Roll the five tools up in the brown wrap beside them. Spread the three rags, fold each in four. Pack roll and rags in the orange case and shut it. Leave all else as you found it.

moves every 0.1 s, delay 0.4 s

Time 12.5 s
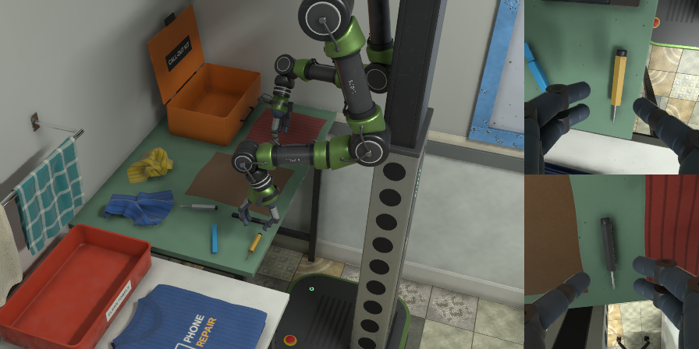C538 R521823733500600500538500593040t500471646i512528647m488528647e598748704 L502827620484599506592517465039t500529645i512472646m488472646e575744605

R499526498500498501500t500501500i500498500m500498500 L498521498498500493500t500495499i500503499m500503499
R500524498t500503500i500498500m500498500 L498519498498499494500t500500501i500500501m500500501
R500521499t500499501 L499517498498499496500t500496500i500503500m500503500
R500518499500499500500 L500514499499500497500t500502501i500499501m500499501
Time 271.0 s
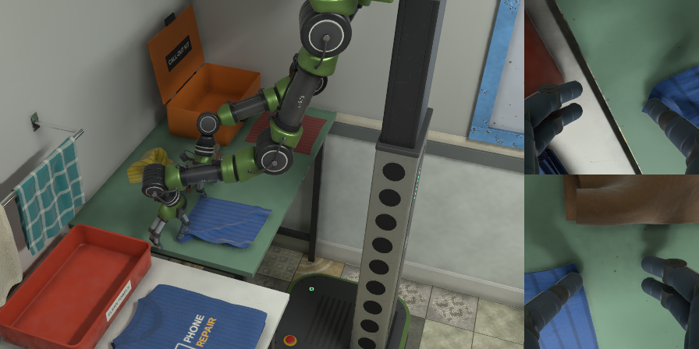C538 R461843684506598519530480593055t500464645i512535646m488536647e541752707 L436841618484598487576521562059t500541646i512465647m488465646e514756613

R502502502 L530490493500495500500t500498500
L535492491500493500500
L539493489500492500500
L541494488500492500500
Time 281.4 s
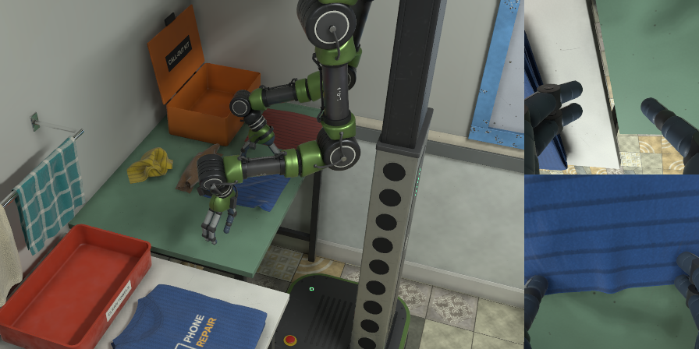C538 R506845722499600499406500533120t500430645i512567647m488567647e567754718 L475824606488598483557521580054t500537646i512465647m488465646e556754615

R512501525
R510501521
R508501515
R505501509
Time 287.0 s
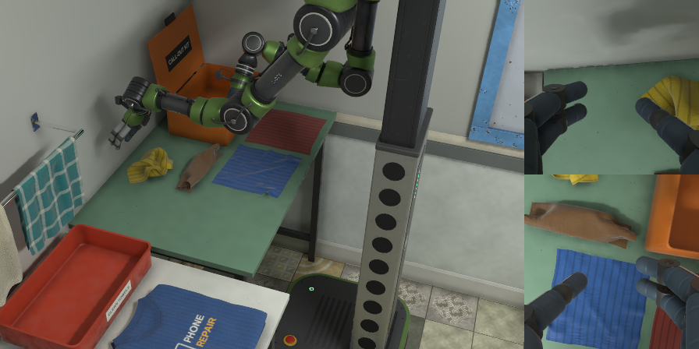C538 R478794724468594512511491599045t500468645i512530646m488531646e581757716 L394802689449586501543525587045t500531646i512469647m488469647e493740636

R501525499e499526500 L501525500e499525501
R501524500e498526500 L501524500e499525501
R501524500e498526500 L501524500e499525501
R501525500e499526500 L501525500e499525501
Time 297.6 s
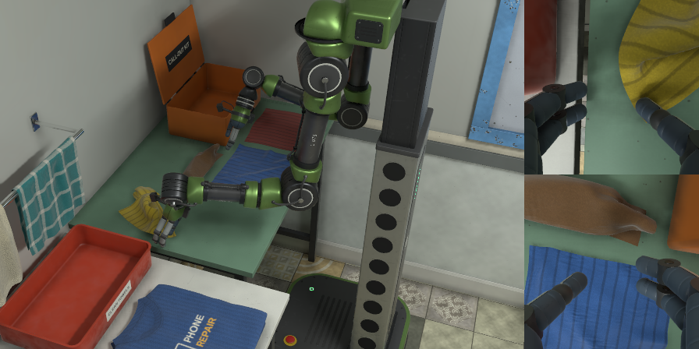C538 R478824724468594512511491599045t500468645i512530646m488530646e581788716 L434843623467594494537518591045t500532646i512469647m488469647e532787612

L515502494
L510502496499500499500
L505502497
L503502498499500499500
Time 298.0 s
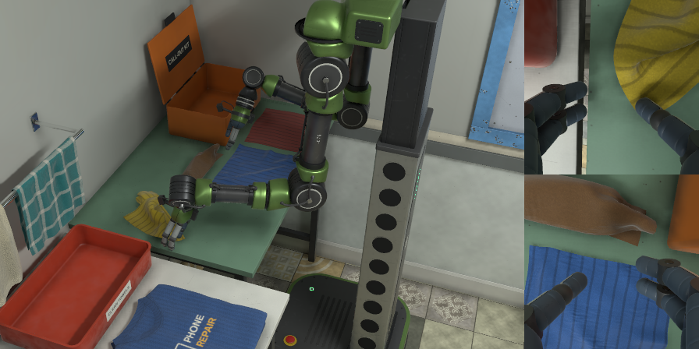C538 R478824724468594512511491599045t500468645i512530646m488530646e580788716 L441843620469595493538519591045t500531645i512469647m488469647e537788612

hold
Lt500502501
R500499499
R496500494
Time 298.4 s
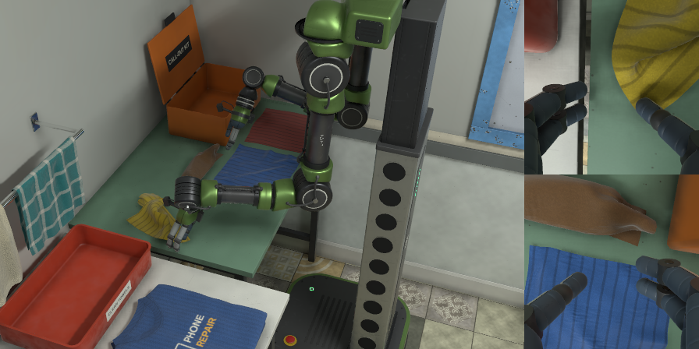C538 R478824724468594512511491599045t500468645i512530646m488530646e580788716 L444843618469595493538519591045t500532645i512469647m488469647e540788612

R491500487500501499500
R485501478501501498500
R481502471501501498500
R478502467501501498500
R477502466501501497500
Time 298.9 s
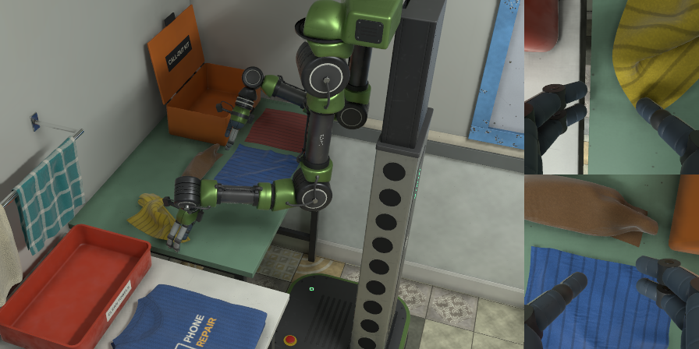C538 R477824723468594512511491599045t500468645i512530646m488530646e580788716 L444843618470595493538519591045t500532646i512469647m488469647e540788612

R476502465501501497500
R476502465501501497500
R476502465501501498500
R476502466501501498500 Lt500501500
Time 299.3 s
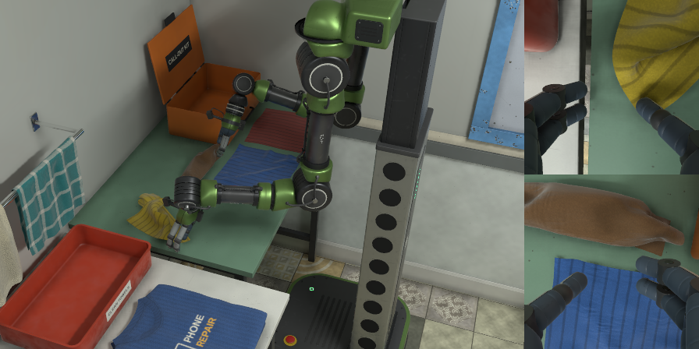C538 R469825712471595514512489599045t500468645i512530646m488530646e572787717 L444843618470595493538519591045t500532646i512469647m488469647e540788612

R476502466500501498500
R476502466500501498500
R477502465501501497500
R477503465501501497500
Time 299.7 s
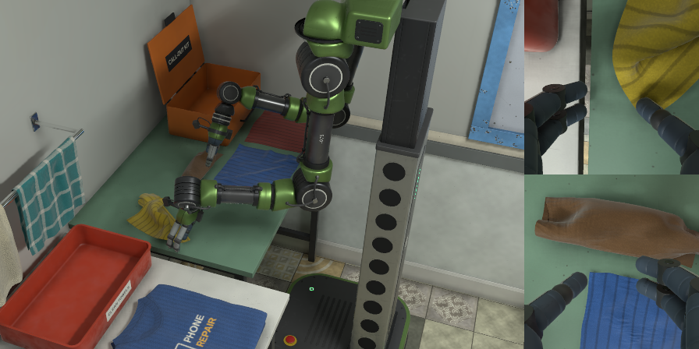C538 R461826701475595515513487598045t500468645i512530646m488530646e564786715 L444843618470595493538519591045t500532646i512469647m488469647e540788612

R477504466501501498500
R476506467500502498500
R477510469501502498500
R476513470501502498500
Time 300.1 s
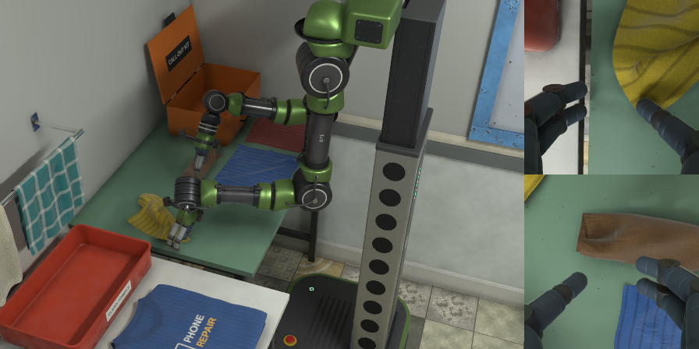C538 R451827687479596517514485598045t500468645i512530646m488530646e550783711 L444843618470595493538519591045t500532645i512469647m488469647e540788612

R477515470500501498500
R477516472500501498500
R481514476500501498500 Lt500500501
R486511482
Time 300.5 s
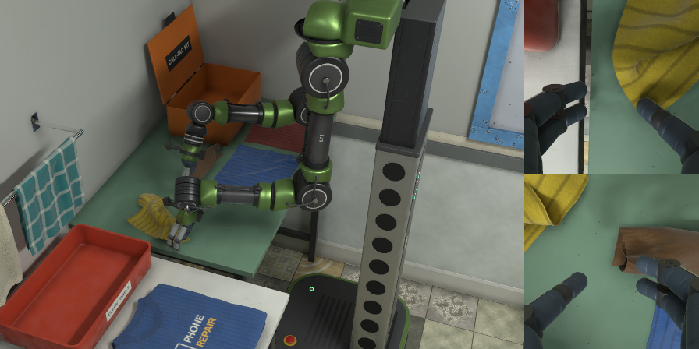C538 R443830676482597519516484597045t500468645i512530646m488530646e539778705 L444843618470595493538518591046t500532645i512469647m488469647e540788612

R493506489500501499500
hold
hold
R501499501 L502503500
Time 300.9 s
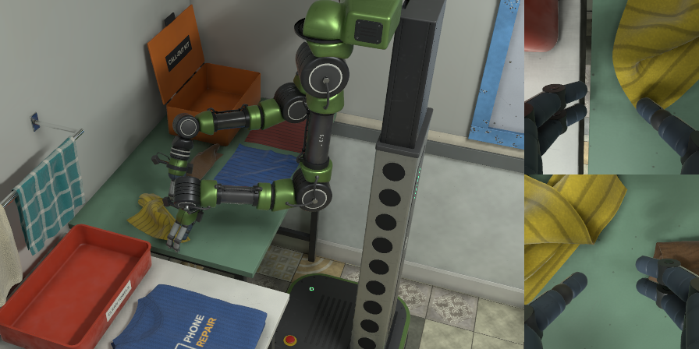C538 R436835668485597520516483597045t500468645i512530646m488530646e530772701 L444843618470595493538518591046t500532646i512469647m488469647e540788612

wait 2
R500501499
R500503498
R500506497
R501508496
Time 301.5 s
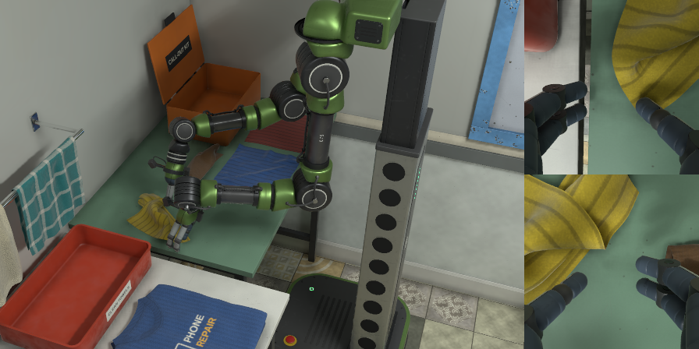C538 R434836666486597520517483597045t500468645i512530646m488530646e527770699 L444843618470595493538518591045t500531646i512469647m488469647e540788612

R500508495 Lt500501500
R500508494
R500507495
R500507495
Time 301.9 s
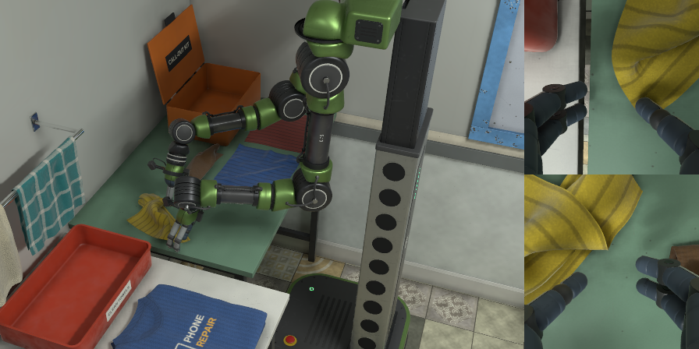C538 R434838665486597520517483597045t500468645i512530646m488530646e526769698 L444843618470595493538518591045t500531646i512469647m488469647e540788612

R500506496
R499506497
R499505498
R499504499
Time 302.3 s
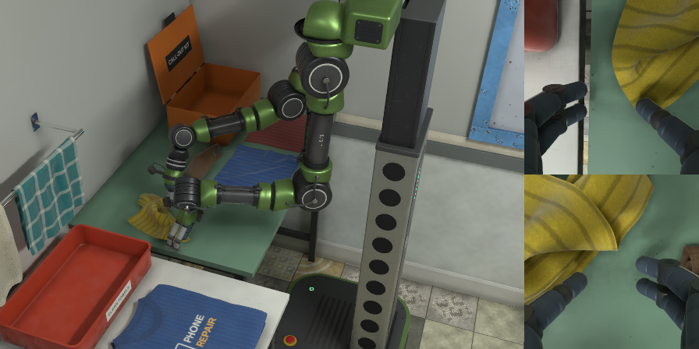C538 R434841663486597520517483597045t500468645i512530646m488530646e525768697 L444843618470595493538518591045t500532645i512469647m488469647e540788612

R499503499
R500503499
hold
Rt500498501
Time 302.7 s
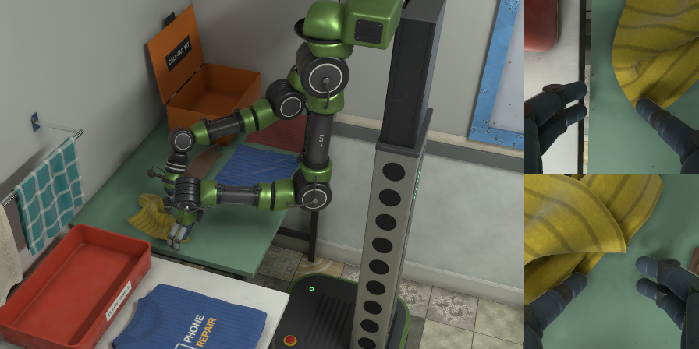C538 R433843662486597520517483597045t500469645i512530646m488530646e523766696 L444843618470595493538518591045t500532645i512469647m488469647e540788612

Rt500497501
hold
Rt500496501
hold
R504502500t500495501 L505502498
R509502498 L508502497
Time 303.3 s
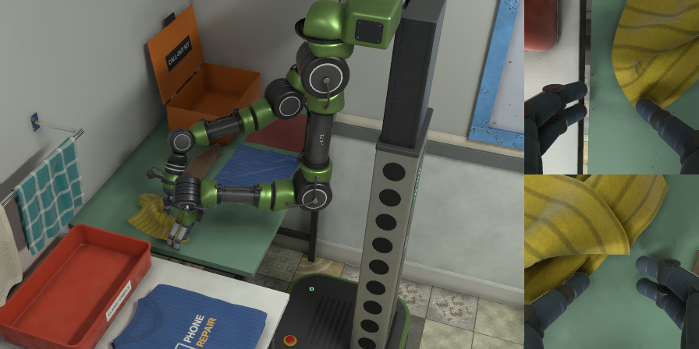C538 R433843662486597519517483597043t500471645i512530646m488530646e523766696 L444843618470595493538518591045t500531645i512469647m488469647e540788612

R515502496t500494501 L513502495
R521502494 L516502494
R523502493 L518502493
R524503492t500496501 L519502493
R524503493 L519502493t500502501
R524503493t500497501 L519502493
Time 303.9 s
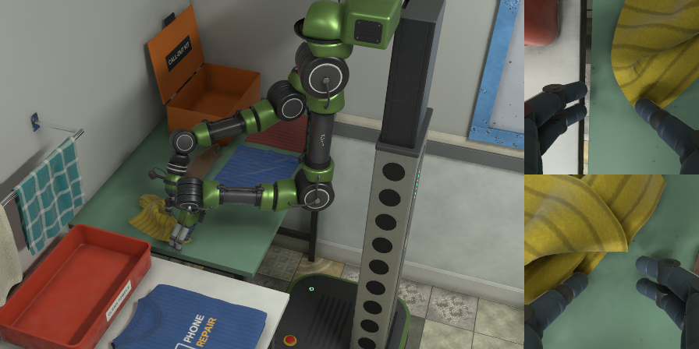C538 R435843660486597519517483597045t500469645i512530646m488530646e525767696 L446843617470595493538518591044t500531645i512469647m488469647e542788613

R524503493 L519502494t500503501
R524503493t500498501 L518502494
R525503494 L519502493
R525503495t500499501 L519502493
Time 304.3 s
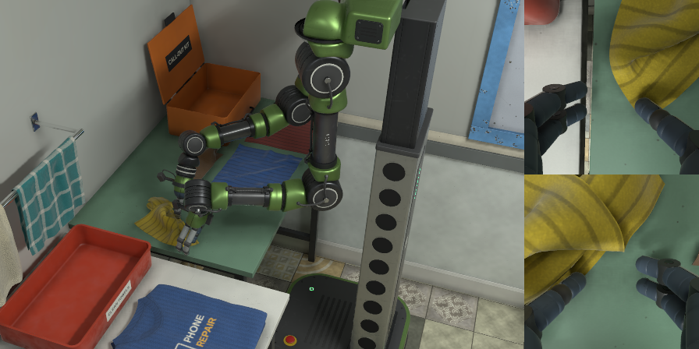C538 R442843657485597519517484597046t500467646i512530646m488530646e532772696 L452843614470595493538518591044t500531645i512469647m488469647e547788613

R525503495501500498500 L519503493
R525503495 L518503493t500503500
R525503496500500497500 L518503493t500504500
R525503496 L519502493
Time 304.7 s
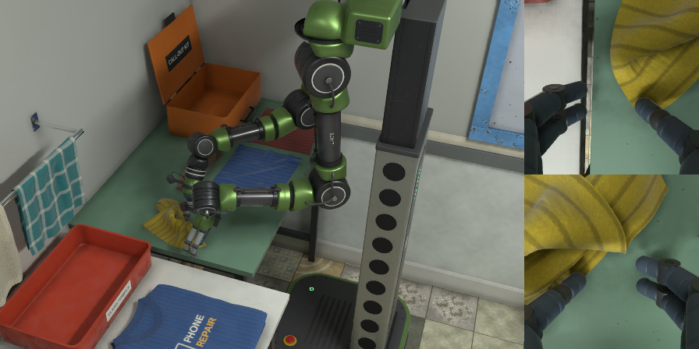C538 R450843655485597519517484597046t500467646i512530646m488530646e538776697 L457843612470595493538518591044t500531646i512469647m488469647e552787614

R525503496 L519502492
R524503496500499498500t500498500 L519502492
R525503497 L518502492
R525503497 L519502493t500502501
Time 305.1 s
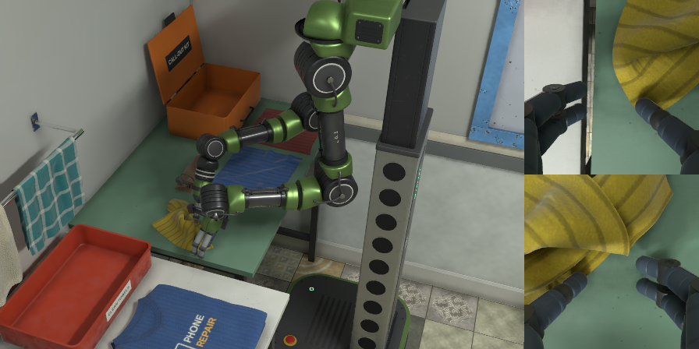C538 R457843653487597518517484597045t500468646i512530646m488530646e544779698 L463843610470595493538518591045t500531645i512469647m488469647e557786616

R525503498501500498500 L519502493
R525503499t500499500 L519503492
R525503499501500497500 L518503492
R525503499 L517503492499500500500t500502501
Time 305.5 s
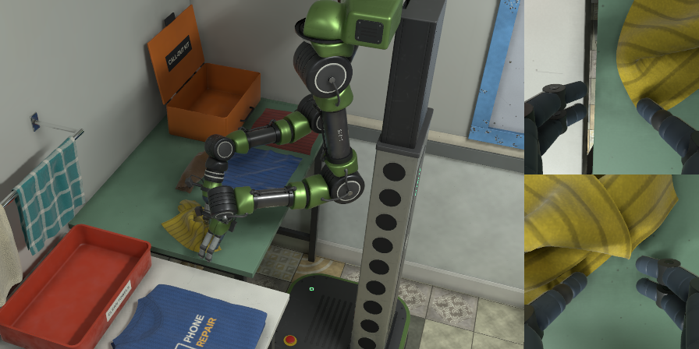C538 R466843651488598517516485597045t500468646i512530646m488530646e551782700 L469843607470595493538518591046t500533645i512469647m488469647e563785619

R525503499500500498500 L515503494
R523502500500500498500 L512503495
R518502500 Lt500502501
hold
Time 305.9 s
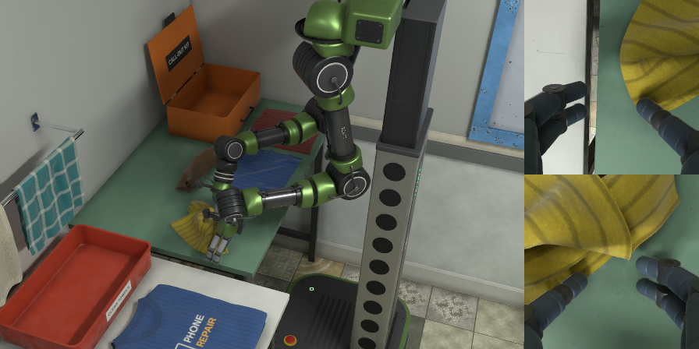C538 R474843650490598517516484597045t500469645i512530646m488530646e556784702 L475843604469595493538518591045t500532645i512469647m488469647e566784622

hold
hold
Rt500498501
hold
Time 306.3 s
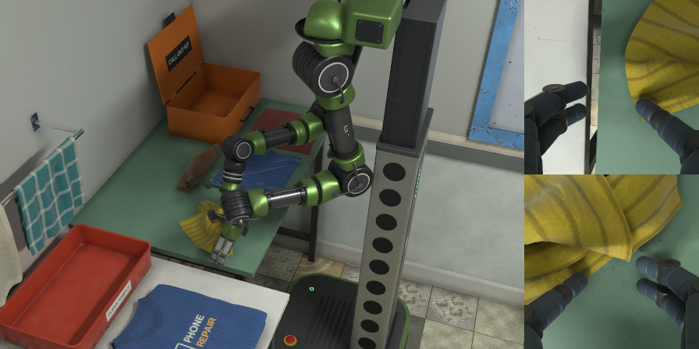C538 R480843649491598517516485598045t500469645i512530646m488530646e560785703 L477843603469595493537518591045t500531646i512469647m488469647e567783623

R502503501 L503501499
Re500495500 L503498499e502494501
Re500490500 L503493500e502489501
Re499485500 L501488500t500502500e502485500
Re499482499 L501483500t500499499e501482500
Rt500497500e499479499 L501480500e501480500
R502504501e498477499 L501477500e501477500
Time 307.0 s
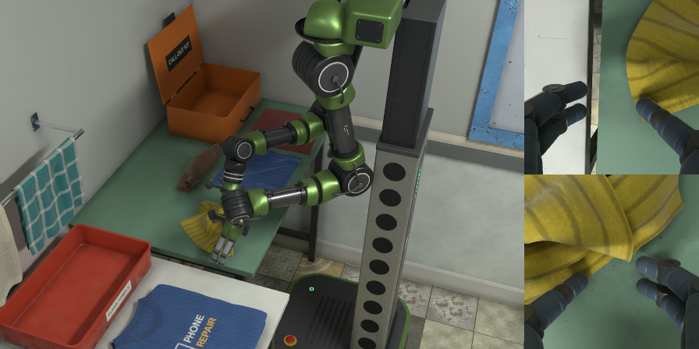C538 R480843649492598517516485598044t500469646i512530646m488530646e560785703 L478843603470595493538519591046t500533646i512469647m488469647e568783623

Rt500496500e497475498 L501476501e501476500
Rt500496501e497474498 L501475500e501475500
Re496474497 L501475500e500475500
Re496474497 L501475500e500475500
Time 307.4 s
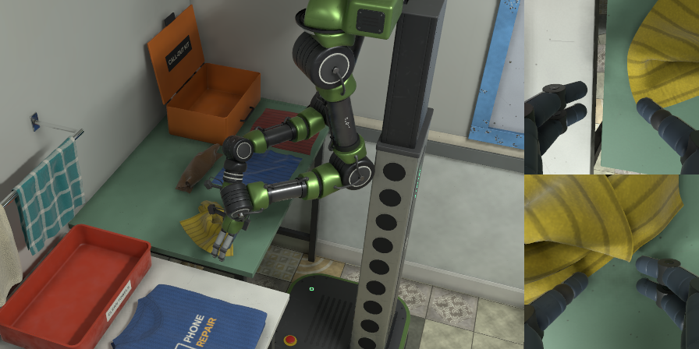C538 R480843649492598517516485597044t500469645i512530646m488530646e560777703 L478836603470595493538519591045t500532645i512469647m488469647e568775623

R502503501e495475497 L500477500e500477500
Re495477497 L500479500e500479500
Re496481497 L501483500e500482500
R502502502e496485497 L501486500e501486501
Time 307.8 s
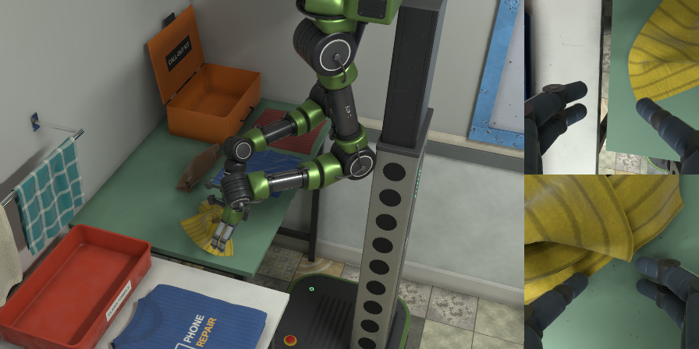C538 R480843649492598517516485597044t500469645i512530646m488530646e559770703 L478828603470595493538519591045t500532645i512469647m488469647e568769623

Rt500495501e497489498 L501490500e501490501
hold
L501497501
hold
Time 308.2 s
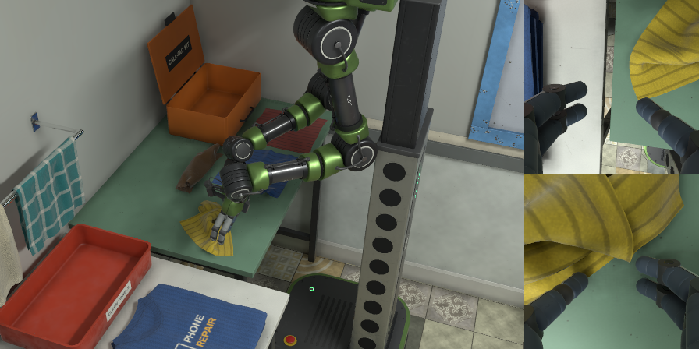C538 R480843649492598517516485598044t500469645i512530646m488530646e557761701 L478821603470595493538519591045t500532645i512469647m488469647e568761623

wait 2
L495500504500501500500
L488502508500503500500
Rt500496501 L479504513499504499500
L473505517499505498500
